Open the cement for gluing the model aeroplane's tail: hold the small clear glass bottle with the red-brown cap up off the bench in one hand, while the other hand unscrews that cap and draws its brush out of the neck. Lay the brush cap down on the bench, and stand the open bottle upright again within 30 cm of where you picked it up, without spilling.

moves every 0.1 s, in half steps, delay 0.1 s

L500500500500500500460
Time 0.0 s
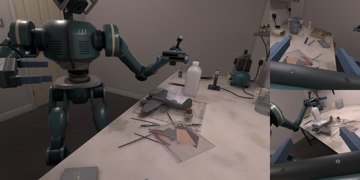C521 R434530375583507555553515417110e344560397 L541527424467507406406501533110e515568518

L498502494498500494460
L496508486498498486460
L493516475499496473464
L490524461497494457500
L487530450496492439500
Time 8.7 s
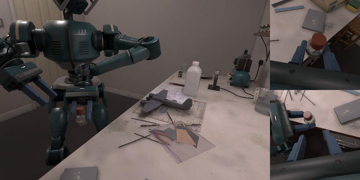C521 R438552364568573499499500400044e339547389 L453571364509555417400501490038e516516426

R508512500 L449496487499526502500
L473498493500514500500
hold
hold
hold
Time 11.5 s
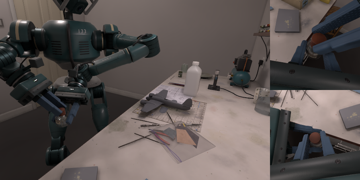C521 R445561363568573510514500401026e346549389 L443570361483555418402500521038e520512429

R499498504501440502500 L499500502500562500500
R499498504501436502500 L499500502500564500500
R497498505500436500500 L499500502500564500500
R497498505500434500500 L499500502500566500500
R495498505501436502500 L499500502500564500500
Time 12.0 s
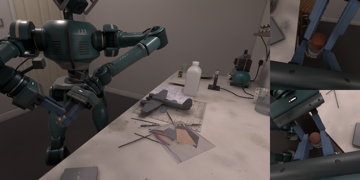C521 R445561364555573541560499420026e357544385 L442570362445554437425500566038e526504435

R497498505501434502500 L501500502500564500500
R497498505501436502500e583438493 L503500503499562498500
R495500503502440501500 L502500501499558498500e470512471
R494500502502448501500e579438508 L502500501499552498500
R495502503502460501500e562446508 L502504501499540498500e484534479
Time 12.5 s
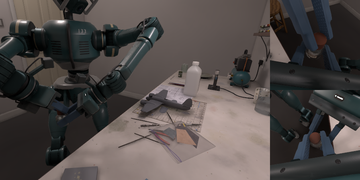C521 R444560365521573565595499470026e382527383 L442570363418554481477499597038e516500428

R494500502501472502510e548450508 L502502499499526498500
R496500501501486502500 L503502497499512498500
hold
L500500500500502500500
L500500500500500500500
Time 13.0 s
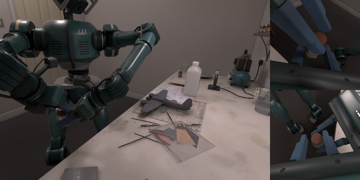C521 R444560365509573568599500487036e389520384 L442570363416555495493500600038e514503426

R500500500498508501500 L500500500500494500500
R499498498498516501500 L500498500500484500500
R499496498500528500500 L499498498500470500500
R504496499502542499500 L501498496500458500500
R504496499500554500500 L501500496499448502500
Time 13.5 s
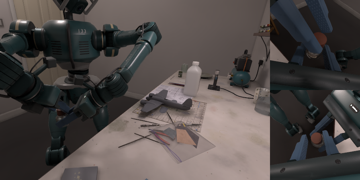C521 R444560365519573565596500472036e377524381 L442570363418555482478500598038e519501430

R501496498500560500500 L501500496498440501500
R501496498500562500500e400520498 L503498495500438500500
R501498498500564500500 L503498495500436500500
R501500498502564499500 L503500495500436500500
R503500497501566498500 L503500497500436500500
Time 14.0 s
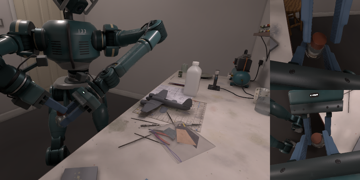C521 R444559364550574545567500425036e352530380 L442570362440555442430500572038e524500434

R501502498499564498500 L503500497498436501500
R501502498500562500500 L506500498498436501500
R501502498500558500500 L506500498500442500500
R501504496500552500500e463486508 L503498497499448498500
R499504498500540500500 L503498497499460498500
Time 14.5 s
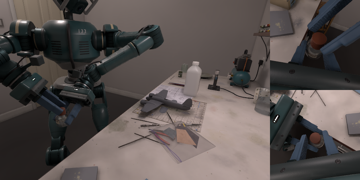C521 R445559364567573511516499401036e337530384 L443570362480555419403499524038e516505426

R499502498502528499464 L502500499500472500500
R500504500502514499500 L502500499498484501500
hold
hold
hold
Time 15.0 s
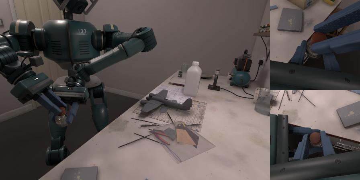C521 R445560364568573499499500400026e335529384 L444570362495554416400500506038e512507423

hold
hold
R500502500501494502500 L500498500500508500500
R500500500501484502500 L500498500500516500500
R501500502500470500500 L500498500500530500500
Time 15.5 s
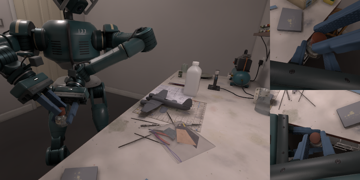C521 R445560364568573501501500400026e336529384 L444570362493555416400500508038e512507424

R501502504500458500500 L498498501499542498500
R501502504500448500500 L498500501499552498500
R499500504501440502500 L498498501500560500500
R500500506501436502500 L499498502500564500500
R500500506499434502500 L499498502500564500500
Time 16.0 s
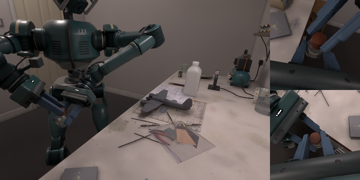C521 R445560364563573527539500408026e343531382 L443570362461555426411500546038e522503432

R497500505501434502500 L499498502500564500500
R497500505501434502500 L499498502500564500500
R497500503501436502500 L501500502499564498500
R495502503501438502500 L501500502498562499500
R495502503501440502500 L501500502500558500500
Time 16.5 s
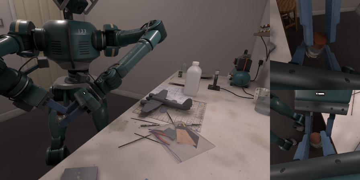C521 R444560365538573557584499446026e365527380 L442570363426554460452499588038e523499433

R494502502501448502500 L502502501500550500500
R494500502501460502500 L502500499500540500500
R494500502501472504510 L501500498498528499500
R494500502501484504500
L501500498500502500500
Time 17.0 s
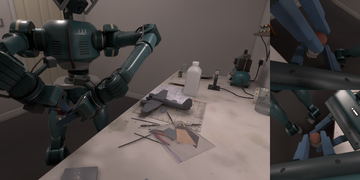C521 R444560365511573568599499484031e387521383 L442570364416555494493500600038e516504426

hold
R499500498498502501500
R501500498498508501500 L500500500500494500500
R501500498500516500500 L499500498500484500500
R502498499500530500500e441510480 L499500498500470500500
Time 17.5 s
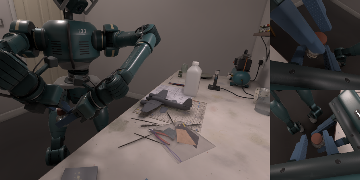C521 R444560365511573567599500483036e385522383 L442570363417555492491500600038e517504427

R502494499500542500500 L499500498500458500500
R500494500500552500500 L501498496500448500500
R501496498500560500500 L501498496500442500500
R503498497500564500500 L501500496498438501500
R503498497500566500500 L503500495498436501500
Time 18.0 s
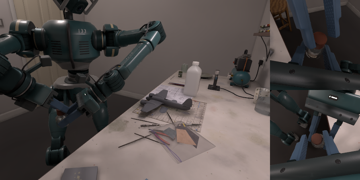C521 R444559365539574556582500443036e361527380 L442570362428555457449500586038e524500434

R503498497500564500500 L505500495498436501500e507510504
R501500496499564498500 L503498497500434500500
R501502498499564498500 L504500499500436500500
R501502498502564499500e437494513 L503498497500436500500
R501504498502558499500 L505500497500440500500
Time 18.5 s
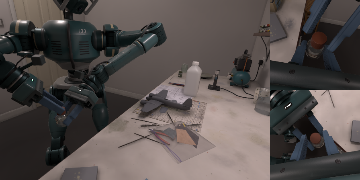C521 R445559364564573524536499407036e341529382 L443570362464555425410500543038e521504430

R499504496500550500500 L503500497498448501500
R499504496500540500500 L503498497498460499500
R499502498500528500464 L504498499499472498500
R502502499500514500500 L502500499500486500500
hold
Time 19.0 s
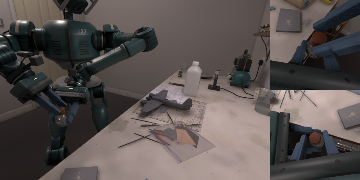C521 R445560364568573500500500400031e335528384 L444570362494555416400500507038e512507424

R500500500
hold
hold
R500500500
hold
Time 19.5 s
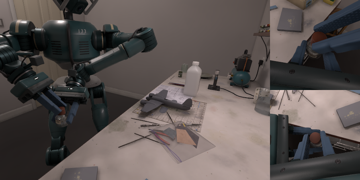C521 R445560364568573499499500400026e335528384 L444570362494554416400500507038e512507424

hold
R500500500500494500500 L499500498500506500500
R500500500500484500500 L499500498500516500500
R501500502502470499500 L500500500499530498500
R501500504502458499500 L499500502500542500500
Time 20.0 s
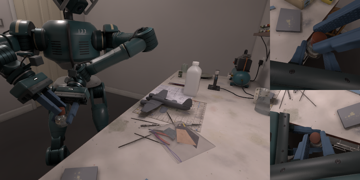C521 R445560363568573505507500400026e337529384 L443570361488554417401500514038e516506426

R499500504500448500500 L498498501500552500500
R499498504501440502500 L498498501500560500500
R500498506501436502500 L499500502500564500500
R498500507501436502500 L499500502500564500500
R497500505501434502500 L499500502499564498500
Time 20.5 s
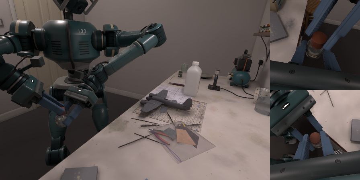C521 R445560364560573534550500413026e347530381 L443570362453555431417499556038e524502434

R497498505501434502500 L498500501499564498500
R497498505501436502500 L501500502499564498500
R495498505501436502500 L501500502499564498500
R495496503501440502500 L501502502499558498500
R494496502501448504500 L500502500500550500500
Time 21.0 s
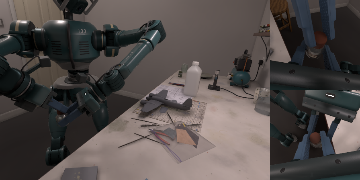C521 R444559365528573562592499461026e375524381 L442570363420554474468500595038e520501430

R496494501501460504500 L500500500500538500500
R496494501499472502500 L502500499500526500500
R496496501498484501500 L501500498500514500500
hold
hold
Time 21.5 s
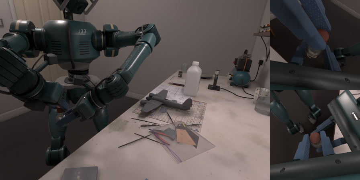C521 R444558365510573568599499487026e388520384 L442570364416555495494500600038e515504426

hold
hold
hold
hold
R499502498
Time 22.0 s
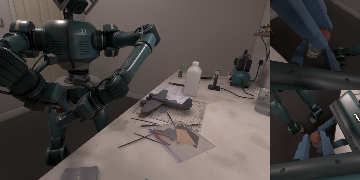C521 R444558365509573568599499487026e388520384 L442570363416554495494500600038e515504426

hold
hold
hold
R500498500e501492498 L500502500
R500492500e499488498 L500504500
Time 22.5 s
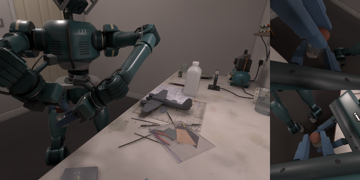C521 R443558365509573568599500487026e388519384 L442570363416554495494500600038e515504426

R500486500e497484497 L500510500
R500482500e498486499 L500514500
R498476499e501482496 L502516501
R498474499e496480499 L506516500500496500500
R494478500 L522514498500486500500
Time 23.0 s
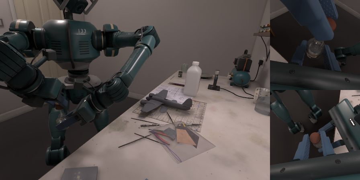C521 R443554365509573567599500487026e388516383 L442573363416554495494500600038e515506426

R493482498 L541512497500474500500
R493488498498498501500 L567508497500458500500
R498492501492494502500e496484499 L588504495500446500500e564484562
R507498502482486503500e499478502 L604504493500438500500
R520504505473478501500 L610504494500434500500
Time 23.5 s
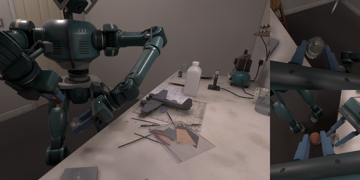C521 R442550364507575566599500489026e386512383 L456576363421554471465500594038e526505435

R533510508463472500500 L614506495500432500500
R542514512456468499500 L614506495500430500500
R547516512453464496500 L614506495500430500500
R551516511452462492500 L614504495500430500500
R553518511451462488500 L617504498499430498500
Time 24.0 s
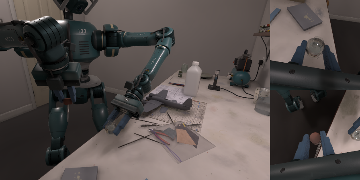C521 R451553367494593537599500515026e389506384 L485577361453555430417499555038e540506455

R555522512455464485500e503480503 L615504503498432499500e520530544
R562532515456464481500 L614504515500430500500e519532547
R567540518455464479500 L610502531500430500500e515524542
R571548518458464476500 L602498550499430498500e512512538
R575554519460462473500 L600496565499430498500
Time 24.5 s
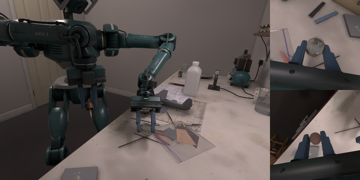C521 R468561371505599491586500550026e391503385 L518578366509555417401500489038e545513470

R577556519461462471500 L599496575500428500500
R574556520463464468500 L596496580500430500500
R565558518469468469500 L594496583499430498500
R556558516476472473500 L594496583499430498500
R540556512484480479500e512534505 L594496583499430498500
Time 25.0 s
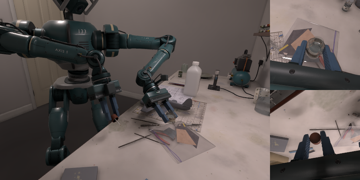C521 R485575376534588468568501574026e394510386 L541577384553555436423500436038e547514477

R527552507490488486500 L592498581500432500500
R511542501 L579508572500440500500
R502530499 L565518557500450500500
R499516498500500500500 L545528538499466498500
L525536522499480498500e496508478
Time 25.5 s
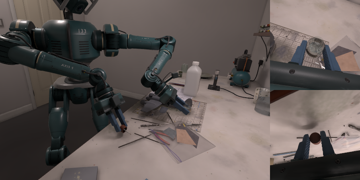C521 R492587378547581465560500580026e396518387 L563579404580555474469500405038e547516479

L511534511500490500500e497504480
L503526503
L500516500
hold
hold
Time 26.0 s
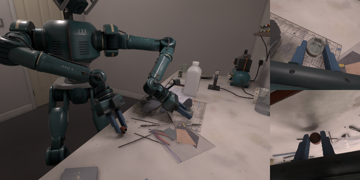C521 R492588378547581465560500580026e396518387 L566586408582555482479500402038e546517476

hold
hold
hold
R500502500
R500508500
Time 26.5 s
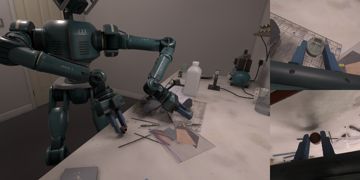C521 R492588377547581465560500580026e396518387 L566586407582555482479500402038e546517476

R500512500
R500512500
R501512502
R500512500
R500500500
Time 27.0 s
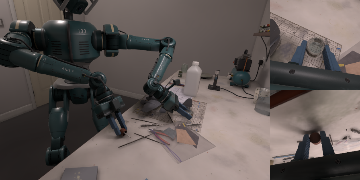C521 R492590377547581465560500580026e396520387 L566586407582555482479500402038e546517476

hold
hold
hold
hold
hold
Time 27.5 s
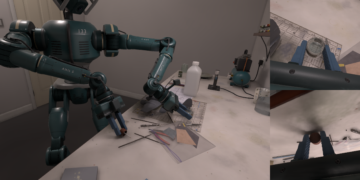C521 R492590378547581465560500580026e396520387 L566586407582555482479500402038e546517476

R500500500500500500518
L500502500
L500508500
L500510500
L500510500
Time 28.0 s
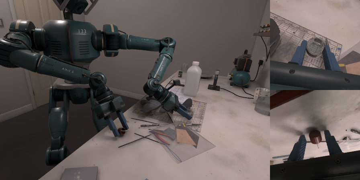C521 R492590378547581465560500580044e396520387 L566587407582555482479500402038e546517476

L500510500
L500510500
L500510500
L500510500
L500500500
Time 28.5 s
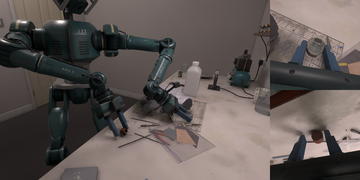C521 R492590378547581465560500580044e396520387 L566589407582554482479500402038e546518474

hold
hold
hold
hold
hold
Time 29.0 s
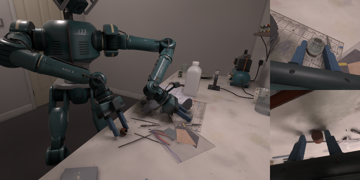C521 R492590378547581465560500580044e396520387 L566589407582555482479500402038e546518475

L501500502500500500516
hold
hold
hold
R498498501 L498498501
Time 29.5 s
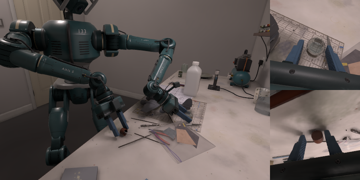C521 R492590378547581465560500580044e396520387 L566589407582555482479500402054e546518475

R497488503 L494490502
R493474506 L488478501
R488454509 L478460504
R481436513 L469440506
R474416519e472442487 L459422509e501490512
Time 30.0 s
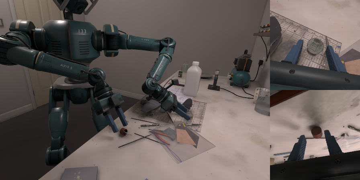C521 R490583379547581465560500580044e393514385 L563583408582555482478500402054e547516477

R471408522e470436489 L457416509e504478514
R474418519e473448493 L465428509e503476510
R483442513e482466496 L477450506
R491474506e494482500 L490478503
L498492499
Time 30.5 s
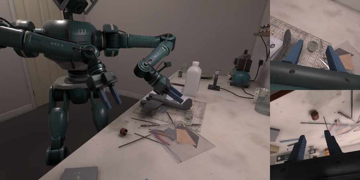C521 R483564384547581465560500580044e387503384 L554566410582555481478500402054e547512480

R500500500 L500500500
hold
hold
hold
R501500502
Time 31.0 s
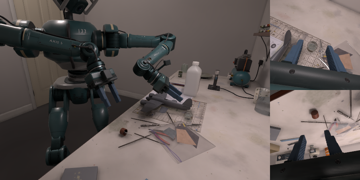C521 R483563384547581465560500580044e387503384 L554565410582555482478500402054e547512480

R502498501
hold
R500500500
hold
hold
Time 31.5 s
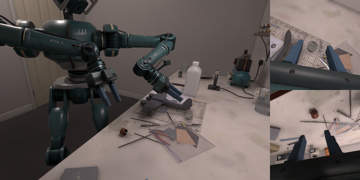C521 R484563384547581465560500580044e387503384 L554566410582555482478500402054e547512480

hold
hold
hold
hold
hold
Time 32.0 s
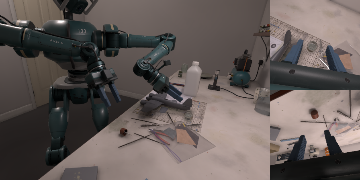C521 R483563384547581465560500580044e387503384 L554566410582555482478500402054e547512480

hold
hold
hold
hold
hold
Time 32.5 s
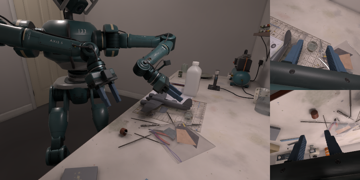C521 R483563384547581465560500580044e387503384 L554566410582555482478500402054e547512480

hold
hold
hold
hold
hold
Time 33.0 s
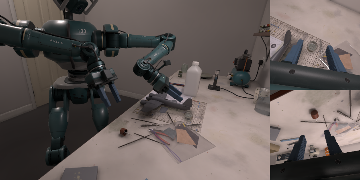C521 R483563384547581465560500580044e387503384 L554566410582555482478500402054e547512480

done
